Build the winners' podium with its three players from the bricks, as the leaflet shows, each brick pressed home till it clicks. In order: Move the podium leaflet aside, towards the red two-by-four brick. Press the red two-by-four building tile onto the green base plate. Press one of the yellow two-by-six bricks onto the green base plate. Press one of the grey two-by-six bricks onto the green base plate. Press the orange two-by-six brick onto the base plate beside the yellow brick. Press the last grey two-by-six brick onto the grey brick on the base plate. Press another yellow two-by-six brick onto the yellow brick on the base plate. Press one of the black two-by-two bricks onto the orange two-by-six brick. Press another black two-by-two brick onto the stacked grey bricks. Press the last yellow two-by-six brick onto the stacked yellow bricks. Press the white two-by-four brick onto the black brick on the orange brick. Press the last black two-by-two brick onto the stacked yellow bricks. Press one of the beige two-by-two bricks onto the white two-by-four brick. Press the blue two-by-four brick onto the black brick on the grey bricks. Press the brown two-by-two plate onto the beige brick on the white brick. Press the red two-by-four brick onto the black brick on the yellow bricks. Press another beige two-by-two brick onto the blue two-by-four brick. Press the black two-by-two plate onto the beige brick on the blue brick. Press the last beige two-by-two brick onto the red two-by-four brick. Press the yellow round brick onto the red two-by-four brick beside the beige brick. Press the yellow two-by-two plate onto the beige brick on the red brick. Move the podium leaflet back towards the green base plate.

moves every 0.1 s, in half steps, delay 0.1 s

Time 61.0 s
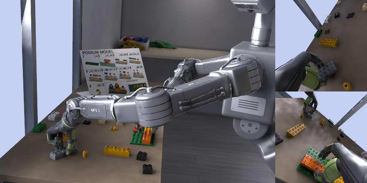C516 R513624558499600500401499513045t515517624i523576625m506577625r490540560l478540555e564574627 L439635511500600500575500433030t515475625i523431626m506431625r490460566l478461560e513567447

R463416557r500500503l500500503e508444534 Lt500499500i500501500m500501500
R460416559r500500502l500500502 Lt501492498i500504499m500503499r500500499l501500499
R460416559r500500502 Lt501485496i499507498m500506498r500500497l501500497
R462416561r500500502 L504494501t502481494i499509497m500508497
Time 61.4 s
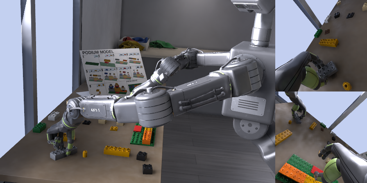C516 R504606570499600500401499513045t514516624i524577625m506577625r490540564l478539558e567562634 L439635511500600500575500433027t515474624i524432626m506432626r490460565l479461559e513567447

R462418561r500500502l501500501 L506474502r500500497l501500497
R462418561501500498500 L512454510t502481494i499511497m499510496r500500497l501500497
R460416561 L535450536502494501500t502481495
R462418559e505452506 L558460561500488500500r500500497l500500498e496480501
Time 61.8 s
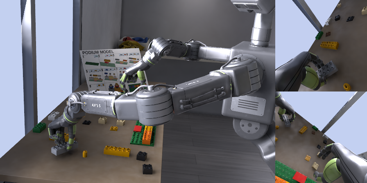C516 R495589583500600500401500513045t515516624i524577625m506577625r490540566l479539559e569553638 L442628514500600500576500435026t515473624i524432625m506432625r490460561l479461555e513565445

R466426554 L571474575500484500500r500500497l500500498e493486508
R470436547 L575486581500484500500
R479454533 L579496582501484498500m500509497r500499498l500499498
R487470521 L577496581501484498500
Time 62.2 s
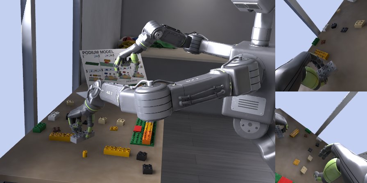C516 R489575593500600499401500513045t515516624i524577625m506577625r490540566l479539559e570546639 L457625531500600500583500444026t515474624i524432625m506432625r490460558l479460553e511564449

R497484510 L577496581499484497500
R501494504 L577494581498484499500r499499499l500499499
L577494581500484500500e476510568
L577494581500484500500
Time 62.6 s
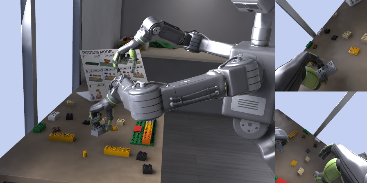C516 R488573594500600500401500513045t515516624i524577625m506577625r490540566l479539559e570545638 L473624548500600500589500454026t515474624i524432625m507432625r490459557l478459551e507567461

L575494581500484500500r500499499l500499499
L577496581500484500500
L575496581498484499500
L575494581498484499500e499514609
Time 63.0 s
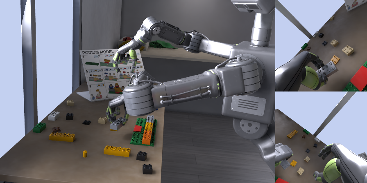C516 R488573594500600500401500513045t515516624i524577625m506577625r490540566l479539559e570545638 L489624566500600500594500466026t515474624i524432625m507432625r490458556l478458551e504572480

L575494581500484500500e507510611
L575494581500484500500e515510612
L575496581500484500500e525514613
L576496579500484500500e532510609
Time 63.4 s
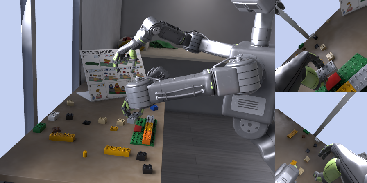C516 R488574594500600500401500513045t515516624i524577625m506577625r490540566l479539559e570545638 L505623583500600500597500477026t515474624i524432625m507432625r490458556l478458551e507574504

L571496575500484500500
L565498567500486500500
L551504552500490500500
L535506534500494500500e525494548
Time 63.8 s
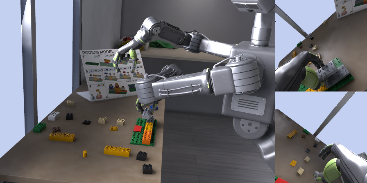C516 R488573594500600499401500513045t515516624i524577625m506577625r490540566l479539559e570545638 L518623598500600500599500487026t515474624i524432625m507432625r490458556l478458551e515576523

L519508519500496500500e512488527
L508506507e503486511
L504504501
L503502499
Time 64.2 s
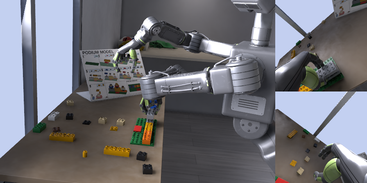C516 R488573594500600499401500513045t515516624i524577625m506577625r490540566l479539559e570545638 L521625601500600499599500489026t515474624i524432625m507432625r490458556l478458551e517574527

hold
L501498498
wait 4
R500498494 L499498496
hold
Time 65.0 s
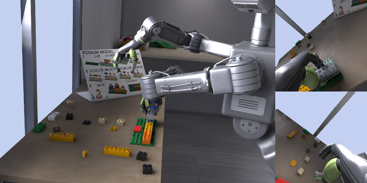C516 R488573594500600499401500513045t515516624i524577625m506577625r490540566l479539559e569545638 L521625601500600500599500489026t515474624i524432625m507432625r490458556l478458551e517574527

hold
hold
L499502496502498501500
L499506496
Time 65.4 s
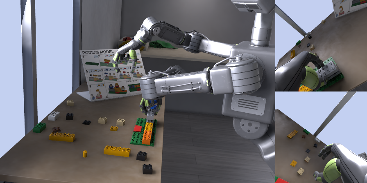C516 R488574594500600499401500513045t515516624i524577625m506577625r490540566l479539559e569545638 L520625601500600500599500490026t515474624i524432625m507432625r490458556l478458551e517574527

L499508496502498501500
L501508498
L501506498
L503504499
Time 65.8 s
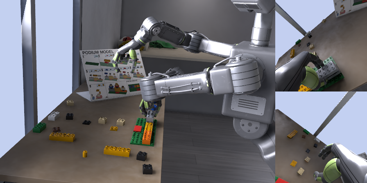C516 R488574594500600499401500513045t515516624i524577625m506577625r490540566l479539559e569545638 L520627600500600501600501491026t515474624i524432625m507432625r490458556l478458551e517575526

L503502499
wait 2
L501502498t504471490i498515496m499513495r500499500l500500501
L501504498t504465486i498518495m499516494
L503512497m499517493
L505520497i498518494
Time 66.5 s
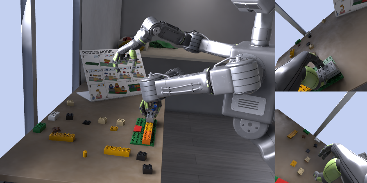C516 R488573594500600499401500513045t515516624i524577625m506577625r490540566l479539559e569545638 L520628600499600501600501491025t515473624i524433625m506433625r490457556l478458551e517576526

L508526496t505465486l501500500
L508532496
L508538496
L509538497
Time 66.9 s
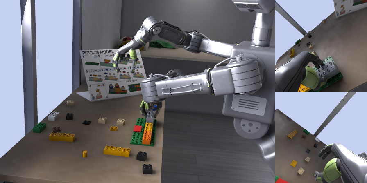C516 R488573593500600500401500513045t515516624i524577625m506577625r490540566l479539559e569545638 L520629600498600502600502491025t515472624i524433625m506432624r490457556l478458551e518577527

L509538497
hold
Lt504466486
hold
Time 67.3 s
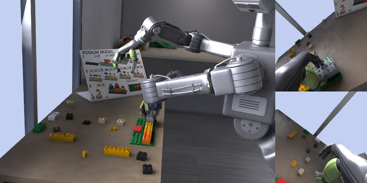C516 R488573593500600500401500513045t515516624i524577625m506577625r490540566l479539559e569545638 L521630601498600502600503491025t515472624i524432625m506432624r490457556l478458551e518577527

L508532496
L503516497
L499502496t503474491i498514496m500513496e496492499
L499498497t501491498i499505499m500505499
R503496499 L501498498t500501500i500499500m500499500
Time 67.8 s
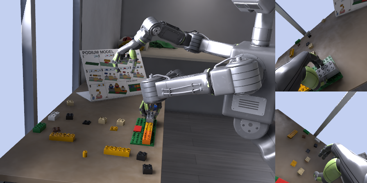C516 R488574594500600499401500513045t515516624i524577625m506577625r490540566l479539559e569545638 L520629600499600501600501490026t515473624i524433625m507432624r490457556l478458551e517576527

Lt500502500i500496500m500497500
L501494496t500503499i500494500m500495500
L499474496500502500500t500508500i500492500m500491501r500502503l501502502
L493454489500506500500m500491501r500503504l500501502
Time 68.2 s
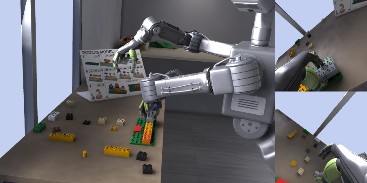C516 R488573594500600499401500513045t515516624i524577625m506577625r490540566l479539559e569545638 L520629600500600501600501490033t515477624i524428625m507428624r490457556l478458551e517575526

L476450469500516500500i500497500m500496501r500502507l500502505
L456456448500526500500l500501504
L443474434500534500500r500500504e449476402
L440490431500536500500r500500502l500500502e455478391
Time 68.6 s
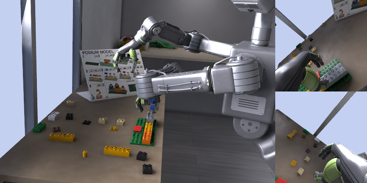C516 R488573594500600499401500513045t515516624i524577625m506577625r490540566l479539559e569545638 L514619593499600501597501476045t515483624i524423625m507423625r490460563l478460556e508570512

L440500431500536500500r500500502l500500502e466484388
L442500433500536500500r500500502e476486390
L450500440500532500500e486488399
L458500449500528500500l501500501e494492414
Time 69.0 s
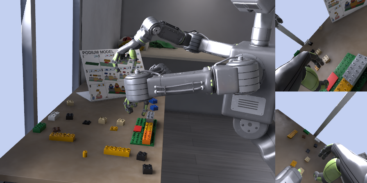C516 R488573594500600499401500513045t515516624i524577625m506577625r490540566l479539559e569545638 L501619578500600500587501451045t515484624i524423625m507423625r490460566l478460558e502566489

L470500463500520500500e499492445
L480500477500512500500
L490498491
hold
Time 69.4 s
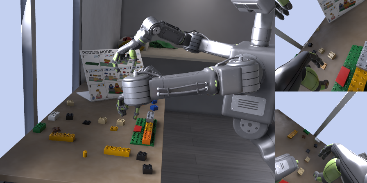C516 R488573594500600500401500513045t515516624i524577625m506577625r490540566l479539559e569545638 L495620571500600500580500440045t515484624i524423625m507423625r490460566l479460559e502565480

L502498501500500500500
hold
hold
B500498504
B500495510
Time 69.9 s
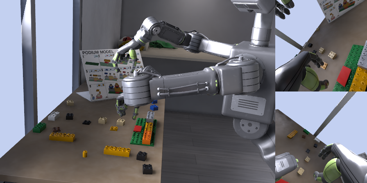C516 R488573593500600500401500512045t515516624i524577625m506577625r490540566l479539559e569545638 L494620571500600501580500440045t515484624i524423625m507423625r490460566l479460559e503565480

B500491518
B499487526
B499483534
B500479540
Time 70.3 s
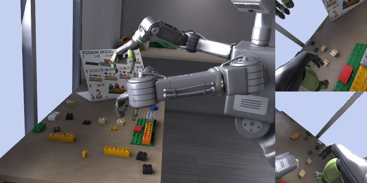C516 R486573588500600500400500505045t515516624i524577625m506577625r490540566l479539559e564545639 L494620567500600500584500447045t515484624i524423625m507423625r490460566l479460559e509565477

B500476546
B500473553
B500470560
B500467565
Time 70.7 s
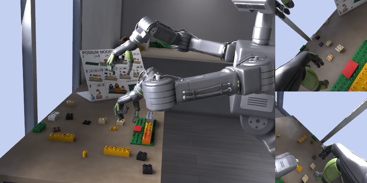C516 R483573578500600500401500489045t515516624i524577625m506577625r490540566l479539559e552545641 L494620558500600500592500460045t515484624i524423625m507423625r490460566l479460559e523565472

B500465569
B501463573
L502498501 B501461577
B501460580
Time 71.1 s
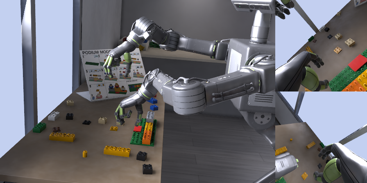C516 R482573564500600500405500468045t515516624i524577625m506577625r490540566l479539559e536545640 L497620547500600500598500481045t515484624i524423625m507423625r490460566l479460559e544565468

B501459582
B501458584
B501457585
B501457585
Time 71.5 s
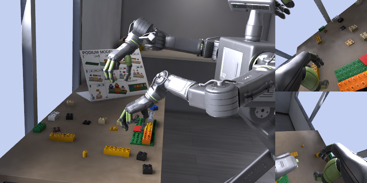C516 R484573547500600500416500446045t515516624i524577625m506577625r490540566l479539559e518545634 L504620534500600500600500506045t515484624i524423625m507423625r490460566l479460559e568565470

B501457584
B501458583
B501459581
B501460579
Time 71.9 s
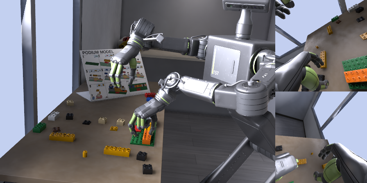C516 R490573532500600500432500427045t515516624i524577625m506577625r490540566l479539559e502545624 L512620524500600500595500530045t515484624i524423625m507423625r490460566l479460559e591565477

B501462576
B501464572
B500466567
B500469561
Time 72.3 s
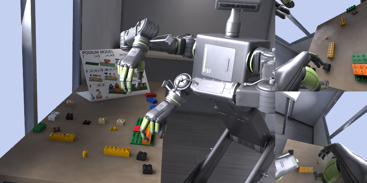C516 R499573520500600500449500414045t515516624i524577625m506577625r490540566l479539559e490545612 L522620517500600500587500550045t515484624i524423625m507423625r490460566l479460559e609565488

B500472556
B500475550
B499478544
B499481537
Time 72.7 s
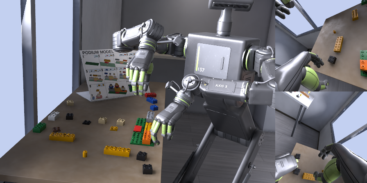C516 R506573513500600500463500407045t515516624i524577625m506577625r490540566l479539559e484545603 L530620514500600500578500563045t515484624i524423625m507423625r490460566l479460559e620565499

B500485530
B500488523
B500492515
B500496507
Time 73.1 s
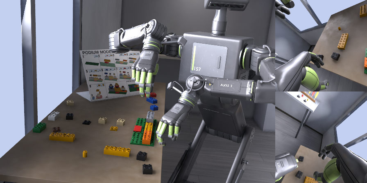C516 R510573510500600500470500405045t515516624i524577625m506577625r490540566l479539559e481545598 L533620512500600500573500568045t515484624i524423625m507423625r490460566l479460559e625565504

hold
hold
R502500501 L502500501
R501512503e501514498 L501512503e500514500
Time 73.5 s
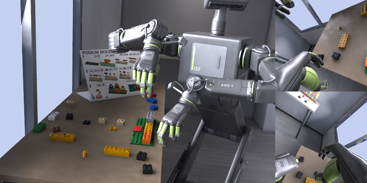C516 R510573510500600500470500405045t515516624i524577625m506577625r490540566l479539559e481545598 L534620512499600500573500568045t515484624i524423625m507423625r490460566l479460559e625565504

R499528502e501530498 L499528502e500530500
R499540502e500542500 L499540502e500542500
R501538503e500542500 L499538502e500542500
R501530503e501536498 L501532503e500536500
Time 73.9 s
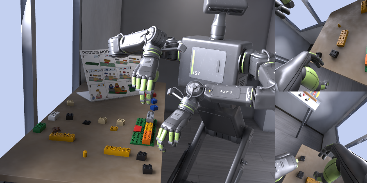C516 R510581510500600500470500405045t515516624i524577625m506577625r490540566l479539559e481553598 L533628512500600500573500568045t515484624i524423625m507423625r490460566l479460559e625573504

R501514503e501520498 L501514503e500520500
hold
hold
hold
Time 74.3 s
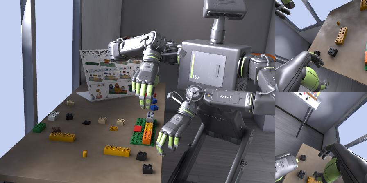C516 R510583510500600500470500405045t515516624i524577625m506577625r490540566l479539559e481555598 L534630512499600500573500568045t515484624i524423625m507423625r490460566l479460559e625575504

hold
R480508510500498500500 L489496488500512500500
R458518520500496500500 L477490472500526500500
R435528532500494500500 L463482457500538500500
R423536538500494500500 L454478447500548500500
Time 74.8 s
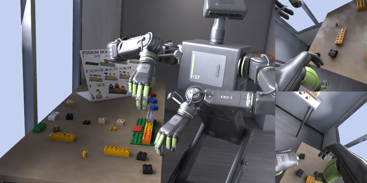C516 R505586512500600500472500404045t515516624i524577625m506577625r490540566l479539559e476558603 L530629508500600500581500559045t515484624i524423625m507423625r490460566l479460559e625573504

R413540542500492500500 L448476439500554500500
R411540541500492500500 L449478437499554502500
R411540543500492500500 L454482446499548504500
R411542543500492500500e477522564 L462490454499542504500
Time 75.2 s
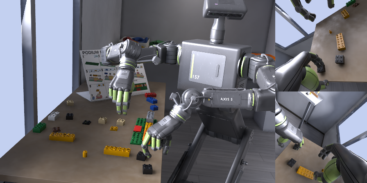C516 R486595521500600500478500403045t515516624i524577625m506577625r490540566l479539559e470565618 L520625495501600501597499524045t515484624i524423625m507423625r490460566l479460559e618571505

R411540541500492500500e482514555 L476502469499528502500
R411540541500492500500 L488512484497516501500e475508507
R411540541500492500500 L496508492497508501500
R413540542500492500500
